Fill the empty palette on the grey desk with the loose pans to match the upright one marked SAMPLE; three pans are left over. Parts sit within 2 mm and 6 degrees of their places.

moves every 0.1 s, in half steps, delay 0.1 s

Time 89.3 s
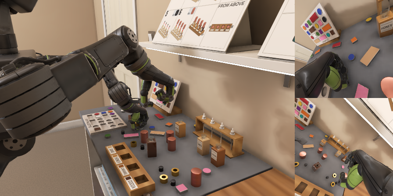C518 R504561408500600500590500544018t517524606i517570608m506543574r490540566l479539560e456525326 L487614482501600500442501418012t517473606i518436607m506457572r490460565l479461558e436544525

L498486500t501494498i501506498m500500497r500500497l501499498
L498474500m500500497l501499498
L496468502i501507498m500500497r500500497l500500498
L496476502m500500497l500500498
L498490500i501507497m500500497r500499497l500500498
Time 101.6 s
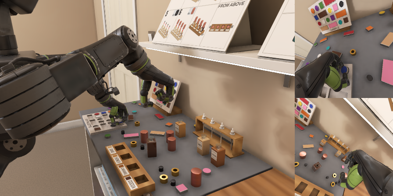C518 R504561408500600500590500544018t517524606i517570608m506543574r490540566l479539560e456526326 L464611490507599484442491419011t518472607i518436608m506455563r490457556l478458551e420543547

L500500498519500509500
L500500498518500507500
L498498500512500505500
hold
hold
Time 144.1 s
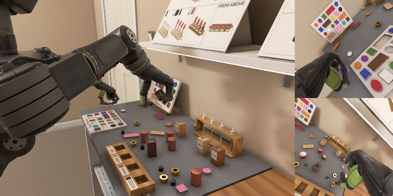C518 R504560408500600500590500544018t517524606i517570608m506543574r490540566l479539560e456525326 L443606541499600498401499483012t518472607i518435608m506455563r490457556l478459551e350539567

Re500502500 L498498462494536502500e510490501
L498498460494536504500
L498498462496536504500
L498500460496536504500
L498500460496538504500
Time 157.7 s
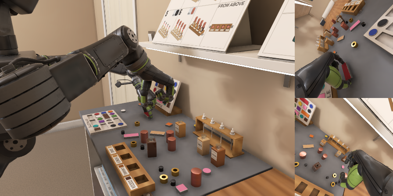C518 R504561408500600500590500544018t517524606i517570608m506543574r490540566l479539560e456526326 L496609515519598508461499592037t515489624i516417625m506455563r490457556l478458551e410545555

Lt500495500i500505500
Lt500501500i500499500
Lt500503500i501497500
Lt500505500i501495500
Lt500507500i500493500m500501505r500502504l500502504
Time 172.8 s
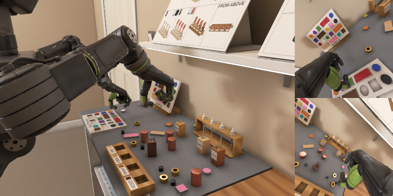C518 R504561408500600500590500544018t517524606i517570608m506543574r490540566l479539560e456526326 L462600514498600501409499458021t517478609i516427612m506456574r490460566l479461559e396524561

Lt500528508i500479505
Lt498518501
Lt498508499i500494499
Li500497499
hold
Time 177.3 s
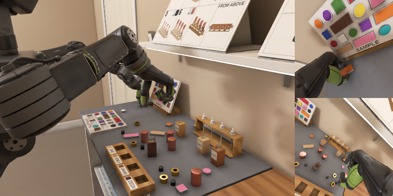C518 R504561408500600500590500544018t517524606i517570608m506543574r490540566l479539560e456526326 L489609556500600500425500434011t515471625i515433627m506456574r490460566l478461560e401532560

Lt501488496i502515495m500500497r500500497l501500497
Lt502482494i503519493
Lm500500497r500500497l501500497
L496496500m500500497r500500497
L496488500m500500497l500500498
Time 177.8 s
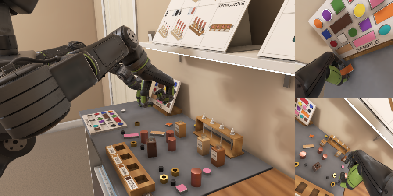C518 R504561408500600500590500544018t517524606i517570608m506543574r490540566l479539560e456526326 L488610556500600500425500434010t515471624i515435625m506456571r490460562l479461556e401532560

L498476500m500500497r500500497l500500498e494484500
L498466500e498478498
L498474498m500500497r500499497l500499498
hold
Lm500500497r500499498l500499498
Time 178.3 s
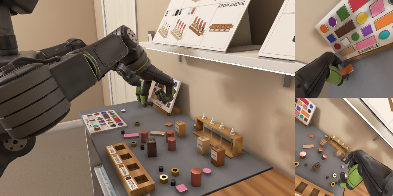C518 R504560408500600500590500544018t517524606i517570608m506543574r490540566l479539560e456526326 L488605555500600500425500434010t515471625i515435625m507456567r490460559l479460554e400529560

hold
hold
L498494500500494500500m500499499r500499499l500499499
L498488500500488500500
L494488492502482498500
L489494485502476500500r499498499
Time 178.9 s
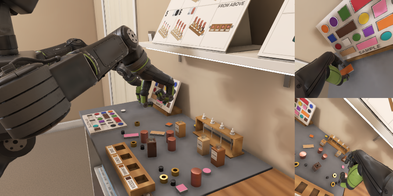C518 R504561408500600500590500544018t517524606i517570608m506543574r490540566l479539560e456526326 L488604555500600500428500431010t515471625i515435625m507455563r490458556l478459551e400529559

L487498479500472500500
L485502477500470500500
L483504475500468500500
L483506475500468500500
L485504477500470500500e529500482
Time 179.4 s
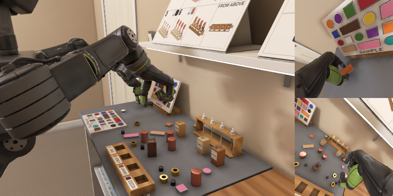C518 R504561408500600500590500544018t517524606i517570608m506543574r490540566l479539560e456526326 L485604550501600501448501415010t515471624i515435625m507455563r490457556l478458551e405528557

L487506479500474500500e527498482
L489510485500480500500
L492518492500488502500
L496518496500494502500
L498514500
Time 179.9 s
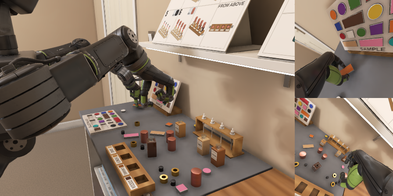C518 R504561408500600500590500544018t517524606i517570608m506543574r490540566l479539560e456526326 L482607545500600501467501406010t515471624i515435625m507455563r490457556l478458551e410529554

L498510502
L498508500t501486496i502513496
Lt500495499i500505499
L498502500t500501500i500499500
Lt500503500i500497500
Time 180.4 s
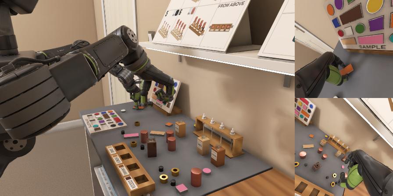C518 R504560408500600500590500544018t517524606i517570608m506543574r490540566l479539560e456526326 L482610545500600501468501405011t515471625i515434626m507455563r490457556l478458551e411531553

Lt500505500i500495500
Lt500508500i500493500m500502503r500502504l500502504
Lt500508500i500493500m500502507l500501503
Lt500507500i500494500m500501509r500502507l501502506
Lt501505500r500500504l501501504
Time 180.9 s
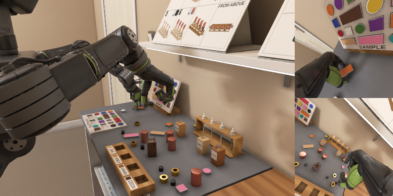C518 R504561408500600500590500544018t517524606i517570608m506543574r490540566l479539560e456526326 L482610545500600501468501405021t515478624i515428625m507457568r490459559l478460554e411531553

L496494500m499499504r500500504l500500503
L496486500t500497500i500501500r500501503l500500503
L498472500t500490499i501508499m500500499r500501501l501500501
L498464500t501484497i502514497m500500497r500500498l501500498
L498474500t500498500i500502500m500500501r500500501l501500500
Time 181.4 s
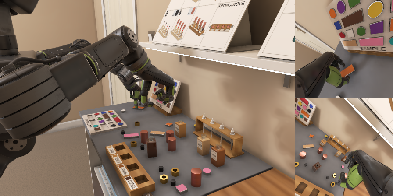C518 R504561408500600500590500544018t517524606i517570608m506543574r490540566l479539560e456526326 L482606545500600501468501405016t515475624i516430625m506457572r490460565l479461559e410530553

Lt500506501i499495501l500500502
Lt499509502l500500502
hold
hold
Lt500504500i499495501
Lt500514502i499484502
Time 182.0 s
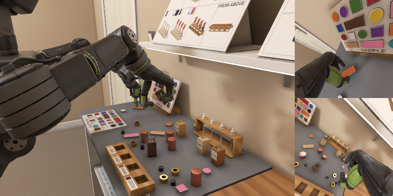C518 R504561408500600500590500544018t517524606i517570608m506543574r490540566l479539560e456526326 L482604545500600501468501405021t515478625i515428625m506457574r490460566l479461560e410528554

Lt500523501i500477501
Lt501525499i501473497
Lt501519497
Lt500512497
hold
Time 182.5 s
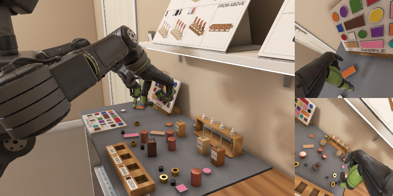C518 R504561408500600500590500544018t517524606i517570608m506543574r490540566l479539560e456526326 L482604545500600501468501405065t515507625i515397624m506457574r490460566l479461560e410528554

hold
hold
R514498493500502500500
R531496486500506500500
R551498479500510500500
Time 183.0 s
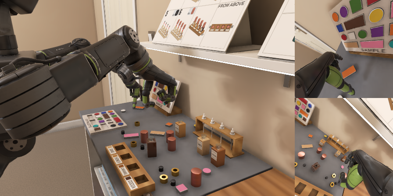C518 R505560408500600500590500543018t517524606i517570608m506543574r490540566l479539560e456526326 L482604545500600501468501405072t515512623i516395624m506457574r490460566l479461560e410528554

R569498472498512498500
R582498465498514498500
R586496459500516500500
R583498451500518500500
R579498443500518498500
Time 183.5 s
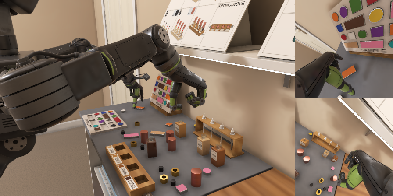C518 R527560398499600500595501531018t517524606i517570608m506543574r490540566l479539560e459524328 L482604545500600501468501405072t515512623i516395624m506457574r490460566l479461560e410528554

R570496434500516498500
R560496425500516498500
R547498415500518498500
R535498408500518498500
R525496404498518498500
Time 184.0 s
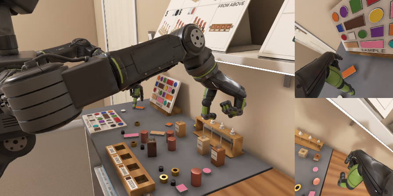C518 R544561378500600501599500516018t517524606i517570608m506543574r490540566l479539560e460526329 L482604545500600501468501405072t515512623i516395624m506457574r490460566l479461560e410528554

R519496405498516498500
R513498411500514500500
R510500421500514500500
R505498442498512500500
R502498460498508500500
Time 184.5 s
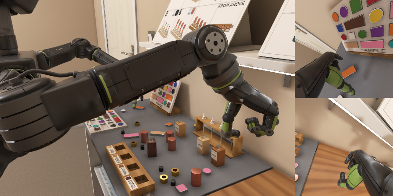C518 R549561355500600501600500502018t517524606i517570608m506543574r490540566l479539560e457530325 L482604545500600501468501405072t515512623i516395624m506457574r490460566l479461560e410528554

R501496480
hold
hold
hold
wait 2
L498480500t500489501i499517500
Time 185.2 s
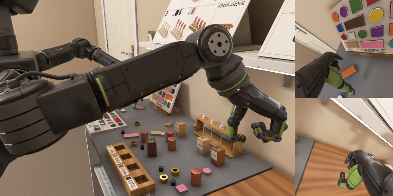C518 R550561351500600500600500499018t517524606i517570608m506543574r490540566l479539560e456531324 L482604545500600501468501405072t515512623i516395624m506457574r490460566l479461560e410528554

L498464500i499518498e496478498
L498456502t500487500i500515493
L498462500498500500500t500489495i501513483
L498478500t500488488i501511486
L498492502t500488484i501510492
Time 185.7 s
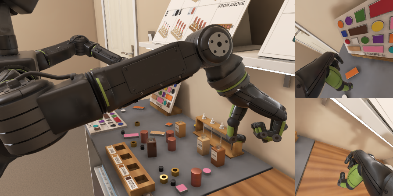C518 R550561351500600500600500500018t517524606i517570608m506543574r490540566l479539560e456531325 L482596545500600501468501405044t515496623i515418616m506457574r490460566l479461560e408524554

L498498502t501489487i501503498
Lt501488493i500505500
Lt500499500i501503499
Rt503501501i500502502m500500501 Lt500497499i501507498m500500497r500500497l500500498
Rt523513504i499517508m499502514r500500502l500499501 Lt500494498i501509497l501500497
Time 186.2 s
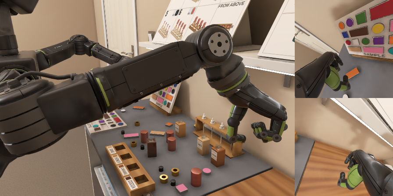C518 R550561351500600500600500499018t517524606i517570608m506543574r490540566l479539560e456531325 L482596545500600500468500405021t516479607i517429607m506457574r490460566l479461560e408524554

Rt543531497i501540508m498524543r499507531l500500513 Li501508498m500500497r500500497
Rt545549484i506559493m498575546r494546554l493518538 Lt501493498m500500497r500500497l501499497
Rt524557470i507547486m499604510r494591536l484557539 Lt501495499m500500497r500500497
Rt497551469i508525487m500582482r494592501l478579511 Lt501495499m500500497r500500497l500500498
Rt489530480i505510492r496557478l487559490 Lt501496499m500500497r500499497l500500498
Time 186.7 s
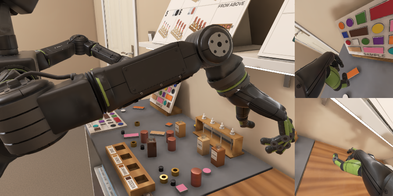C518 R550561351500600500600500499036t570572594i521630608m504615625r487586622l472559600e456531325 L482596545500600500468500405009t517471605i518438605m506457569r490460561l479460555e408524554

Rt493512490i503504497m500504497r500512491l496521489 Lm500500497l500500498
Rt497496504i495484514m500478515r500493504l499504496 Lt500499500m500500497r500499498l500499498
Rt494481512i491450527m500431519r502454518l501485509 Lr500499498l500499498
Rt483466514i492422523m501404485r505416496l510448509 Lm500499498
Rt472457504i497430508m502423456r506417459l518426482 Lr500499499l500499499
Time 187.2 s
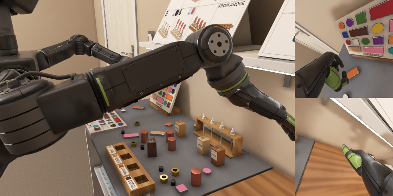C518 R550561351500600500600500500010t558595581i520620618m504620623r483623614l458613594e456531325 L482596545500600500468500405004t518467604i518438605m506457564r490459557l478459552e408524554

Rt471462497r504454449l516444462 Lm500499499r500499499
Rt479475494m501493481r502488469l511478464 Lr499499499
Rt490491495m501498493
Rt497498497i501495499m500500495r500499495l501499494 Lr500499500
Rt498498498i500497499r500500496l500501496 Lt500508502i499493503m500501511r500502510l501503509
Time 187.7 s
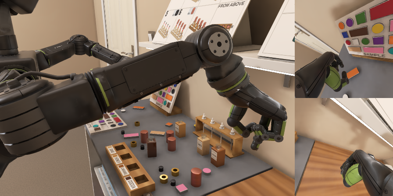C518 R550561351500600500600500499000t523546582i517550625m506543578r490540570l478538564e456531324 L482596545500600500468500405005t518467604i518438605m506455563r490458556l478458551e408524554

R494498506 Lt499508502i498492503
R491498515 Li499493502
R484500529502506498500 Lt500503501m500500503r500500502
R479502545504514498500
R472492566506524496500 Lt500501500
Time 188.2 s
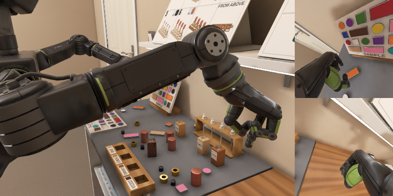C518 R548561354500600501600500498000t521544580i517546624m506544575r490540566l478539560e456531324 L482596545500600500468500405017t517475606i517430607m506456574r490460566l479461560e408524554

R467476584506530496500
R459472586506534494500
R452480579508536494500e513470515
R443512563508536496500e506484508
R437544552508534498500
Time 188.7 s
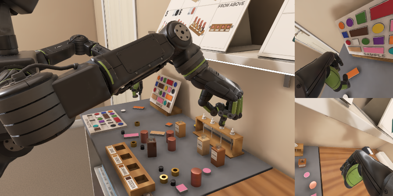C518 R539558374506600505596496471000t521544580i517546624m506544575r490540566l478539560e458528326 L482596545500600500468500405017t517476606i517430607m506457574r490460566l479461560e408524554

R432570542508534498500
R430574534508534498500
R427576526508534498500
R425574516508536496500
R422574508508536496500
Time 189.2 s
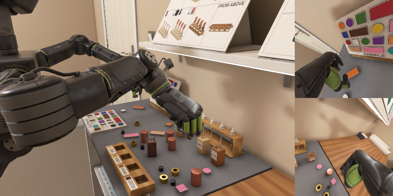C518 R522575385512599509582495442000t521544580i517546624m506544575r490540566l478539560e459530327 L482596545500600500468500405017t517476606i517430607m506457574r490460566l479461560e408524554

R424574502508534496500
R446578495508534496500
R475580491508534498500
R520564491508534498500e529512522
R560536493508530498500
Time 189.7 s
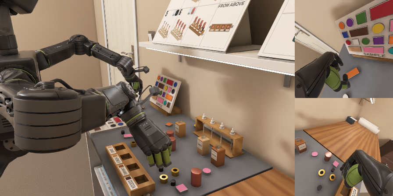C518 R507596385520597511559497419000t521544580i517546624m506544575r490540566l478539560e462534328 L482596545500600500468500405017t517476606i517430607m506457574r490460566l479461560e408524554

R570518494506524498500
R556510495504516498500
R534508496
R516508499500502498500
hold
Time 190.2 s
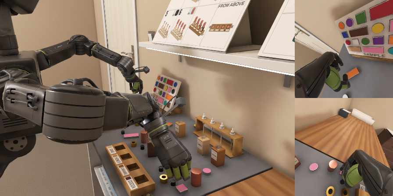C518 R521603383523597511543501409000t521544580i517546624m506544575r490540566l478539560e468534335 L482596545500600500468500405017t517476606i517430607m506457574r490460566l479461560e408524554

R500500500
hold
hold
hold
R498508500
R496518500
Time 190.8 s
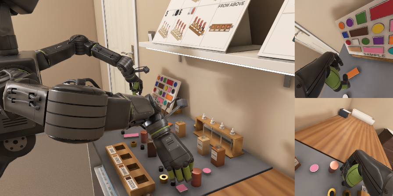C518 R522604383524596511542500409000t521544580i517546624m506544575r490540566l478539560e469535335 L482596545500600500468500405017t517476606i517430607m506457574r490460566l479461560e408524554

R498522500
R498518502
R498514502
R496508500
R492502496
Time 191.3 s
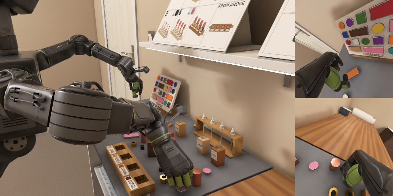C518 R522609383524596511542500409000t521544580i517546624m506544575r490540566l478539560e470536336 L482596545500600500468500405017t517476606i517430607m506457574r490460566l479461560e408524554

R486498493
R482498493
R482498493
R482498493
R482498493
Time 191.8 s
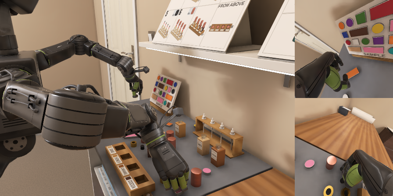C518 R519610381524596511542500409000t521544580i517546624m506544575r490540566l478539560e468537334 L482596545500600500468500405017t517476606i517430607m506457574r490460566l479461560e408524554

R482496493
R482496493
R482498493
R484498493
R490498495
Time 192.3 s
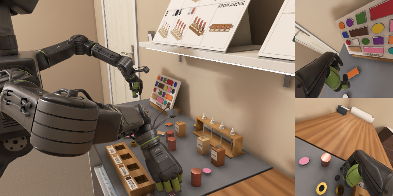C518 R514610379524596511542500409000t521544580i517546624m506544575r490540566l478539560e465538331 L482596545500600500468500405017t517476606i517430607m506457574r490460566l479461560e408524554

R496496498
R498492502
R500486504
R504480504
R506476504
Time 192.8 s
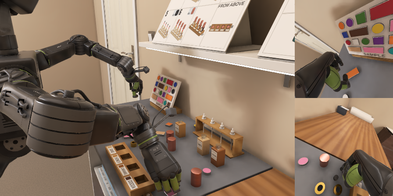C518 R514608379524596511542500409000t521544580i517546624m506544575r490540566l478539560e464538330 L482596545500600500468500405017t517476606i517430607m506457574r490460566l479461560e408524554

R504474504
R502474504
R500482502
hold
R498498500
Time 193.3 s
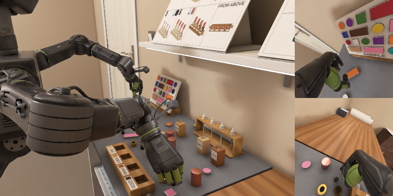C518 R515603380524596511542500409000t521544580i517546624m506544575r490540566l478539560e464537330 L482596545500600500468500405017t517476606i517430607m506457574r490460566l479461560e408524554

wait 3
Rt500500502i499505501
Rt499498517i498513503
Rt497481538i497533505
Rt494454540i498552500
Rt496451524i500542498l501500500
Rt498465506
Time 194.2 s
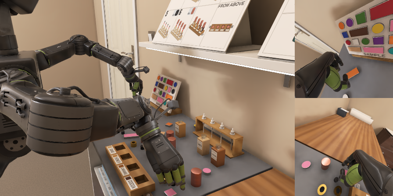C518 R515603380524596511542500409020t518525618i515577629m506544575r490540566l478539560e464537330 L482596545500600500468500405017t517476606i517430607m506457574r490460566l479461560e408524554

Rt499483498i500514496
hold
Ri500507498
Rt500505501i500497501
Rt500515501i500488501 L490490507500502498500
